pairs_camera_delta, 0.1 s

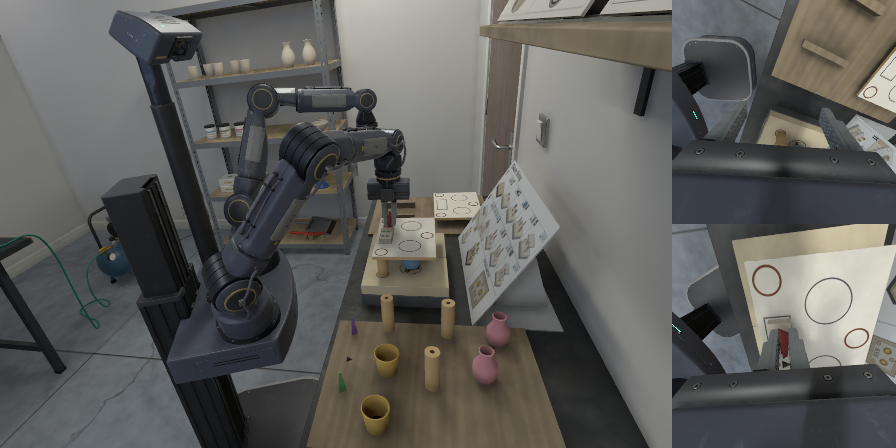R 152 -9 1047, 9 90 42, 97 1 -24, 11. L 118 -182 1244, 13 93 35, 99 -15 4, 90. Base. Camera 644, -12 -89 -45

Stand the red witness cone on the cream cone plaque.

R: position x=-2 y=+0 z=+1 rotation rx=-0.8 ry=+1.8 rz=-3.4 grip=-11 | L: position x=+0 y=+0 z=+0 rotation rx=+0.1 ry=+0.0 rz=+0.0 | base forward=+0 left=+0 turn_left=+0.0
